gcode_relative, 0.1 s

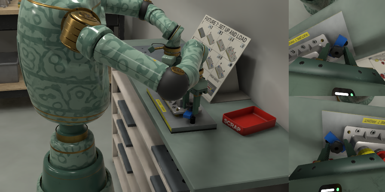R 433 -154 68, 1 -1 -100, -42 91 -1, 44. L 406 101 66, -1 0 -100, 51 86 -1, 44. Base. Camera 90 -1375 691, 13 90 -42, 99 -13 3

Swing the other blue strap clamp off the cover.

T1 G91 G1 X0.0 Y0.0 Z0.0 A0.0 B0.0 C-7.8 S44.3
T2 G91 G1 X-0.5 Y-0.4 Z1.3 A0.0 B0.0 C-12.0 S44.3
